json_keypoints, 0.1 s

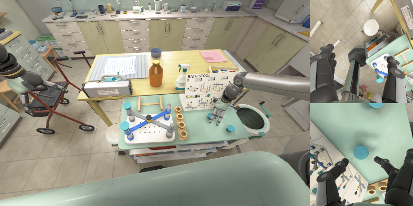R 464 -509 92, 1 -1 -100, -83 55 -1, 64, tips 0 -42 145, 23 103 129, 0 40 147, -23 102 129. L 517 428 365, -1 0 -100, 65 -76 -1, 126, tips 0 76 145, 23 -74 147, 0 -74 147, -23 -74 147. Base. Camera 128 -12 760, 59 -10 -80, -16 -99 0
{"right": {"points": [462.8, -508.3, 211.6, 498.8, -532.4, 92.0, 428.5, -486.0, 91.2], "thumb": [0.0, -41.8, 145.0], "index": [23.0, 102.5, 129.1], "middle": [0.0, 40.1, 146.8], "ring": [-23.0, 102.3, 129.4]}, "left": {"points": [517.3, 427.4, 485.5, 564.4, 372.6, 365.0, 468.9, 483.1, 366.0], "thumb": [0.0, 75.7, 144.9], "index": [23.0, -74.0, 146.6], "middle": [0.0, -74.0, 146.6], "ring": [-23.0, -74.0, 146.6]}, "base": [0.0, 0.0, 0.000]}

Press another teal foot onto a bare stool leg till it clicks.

{"right": {"points": [463.8, -508.7, 205.7, 498.8, -532.6, 85.7, 428.3, -486.0, 85.6], "thumb": [0.0, -41.7, 145.1], "index": [23.0, 102.6, 129.0], "middle": [0.0, 39.7, 146.9], "ring": [-23.0, 102.7, 129.7]}, "left": {"points": [517.1, 427.2, 485.7, 564.3, 372.3, 365.3, 468.7, 482.8, 366.1]}, "base": [-0.1, -0.1, 0.000]}
